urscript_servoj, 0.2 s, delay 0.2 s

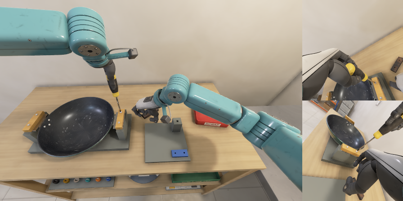R joints 62 24 -63 106 56 -71 9, 459 3 142, 0 0 -100, 48 88 0, 23, tips 16 21 106, 17 73 108, 6 44 74. L joints 119 30 -102 109 71 -86 96, 516 120 298, 0 -1 -100, -96 -28 1, 23, tips 16 -26 124, 23 -64 126, 6 -63 125. Torso joints 320. Base. Head -3 46. Camera 145 -4 577, 70 -4 -72, -5 -100 0
servoj([1.0884, 0.4211, -1.1074, 1.8428, 0.9851, -1.2345, 0.1514]) # right
rq_move(194) # right
set_thumb([0.016, 0.021, 0.106]) # right
set_index([0.017, 0.073, 0.108]) # right
set_middle([0.006, 0.044, 0.074]) # right
servoj([2.0746, 0.5308, -1.7807, 1.9095, 1.2415, -1.5004, 1.6742]) # left
rq_move(195) # left
set_thumb([0.016, -0.026, 0.124]) # left
set_index([0.023, -0.064, 0.126]) # left
set_middle([0.006, -0.063, 0.125]) # left
set_torso([0.320])
set_base([0.000, 0.000, 0.0000])
set_head([-0.0513, 0.7982])

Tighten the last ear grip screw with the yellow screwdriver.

servoj([1.0870, 0.4211, -1.1081, 1.8433, 0.9837, -1.2334, 0.1517]) # right
set_index([0.017, 0.074, 0.108]) # right
servoj([2.1621, 0.1820, -1.9741, 1.5019, 1.6505, -1.8200, 2.4155]) # left
rq_move(235) # left
set_thumb([0.018, -0.049, 0.117]) # left
set_index([0.022, -0.050, 0.122]) # left
set_middle([0.006, -0.055, 0.123]) # left
set_base([0.000, 0.000, 0.0001])
